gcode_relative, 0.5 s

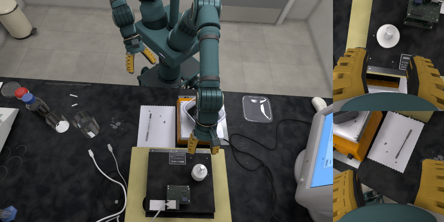R 455 292 277, 12 61 -79, 98 -19 0, 70. L 508 696 252, 32 37 -87, 75 -66 0, 51. Camera 764 791 970, -32 -35 -88, -76 65 1

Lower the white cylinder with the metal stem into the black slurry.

T1 G91 G1 X0.0 Y0.0 Z0.0 A0.0 B0.0 C0.0 S69.3
T2 G91 G1 X27.6 Y32.9 Z-32.6 A0.0 B0.0 C0.0 S42.8
